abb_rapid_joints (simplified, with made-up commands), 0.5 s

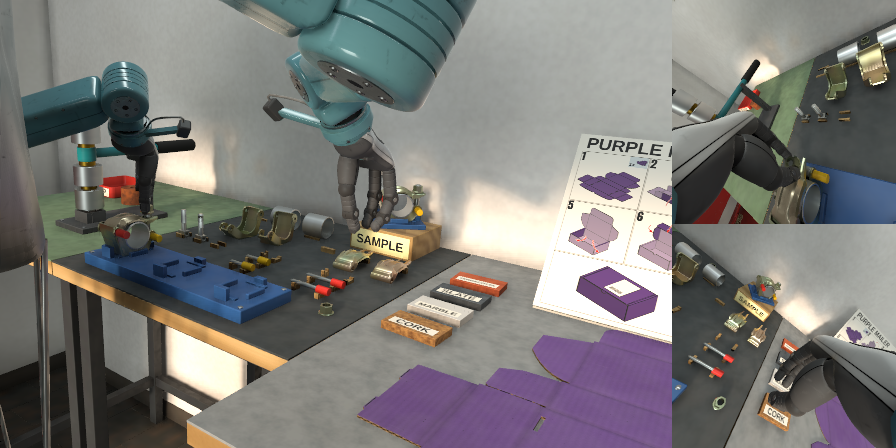R joints 60 42 -77 103 31 -69 67, 518 -180 145, 0 1 -100, 100 0 0, 17, tips 15 31 124, 21 63 125, 4 63 125. L joints 18 20 -36 111 -14 -112 86, 415 235 100, 0 1 -100, -54 -84 -1, 6, tips 15 -31 125, 16 -61 127, 6 -43 74. Torso joints 399. Base. Camera -48 -671 335, 70 67 -25, 70 -71 6
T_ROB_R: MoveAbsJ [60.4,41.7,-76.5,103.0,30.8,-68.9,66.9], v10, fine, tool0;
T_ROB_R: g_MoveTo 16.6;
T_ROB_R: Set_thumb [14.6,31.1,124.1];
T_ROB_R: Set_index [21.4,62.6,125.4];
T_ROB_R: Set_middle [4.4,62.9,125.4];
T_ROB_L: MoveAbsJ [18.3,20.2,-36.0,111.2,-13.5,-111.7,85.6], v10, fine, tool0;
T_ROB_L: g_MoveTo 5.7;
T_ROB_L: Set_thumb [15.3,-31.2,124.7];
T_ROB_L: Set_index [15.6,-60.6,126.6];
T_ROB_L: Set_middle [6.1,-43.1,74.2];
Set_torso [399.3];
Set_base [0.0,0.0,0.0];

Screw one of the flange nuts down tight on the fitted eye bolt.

T_ROB_R: g_MoveTo 17.3;
T_ROB_R: Set_thumb [14.7,31.0,124.1];
T_ROB_R: Set_index [21.4,63.4,125.1];
T_ROB_L: MoveAbsJ [15.1,42.8,-38.2,120.7,10.3,-77.3,56.4], v200, fine, tool0;
T_ROB_L: g_MoveTo 0.0;
T_ROB_L: Set_thumb [16.5,-46.9,119.7];
T_ROB_L: Set_index [18.6,-43.9,119.8];
T_ROB_L: Set_middle [6.1,-43.3,70.0];
Set_base [0.1,0.0,0.0];
